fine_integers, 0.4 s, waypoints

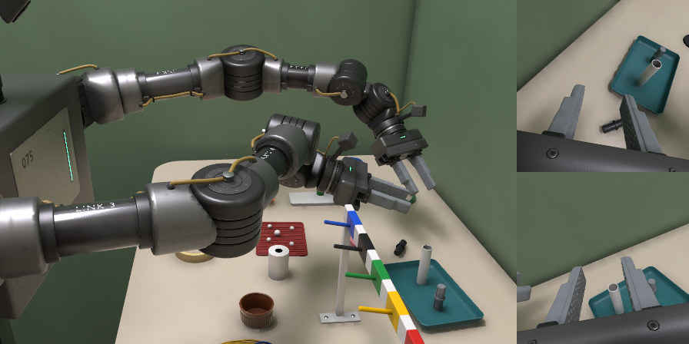R 728 84 180, 95 -16 -27, -16 -99 0, 40. L 803 218 141, 41 -65 -64, -85 -53 0, 40. Base. Camera 486 -738 619, -2 90 -43, 100 2 1
72799,8433,17956,24224,-2019,18351,4041,80331,21783,14069,22053,-12233,10377,4027,0,0,0

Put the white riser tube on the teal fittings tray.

done
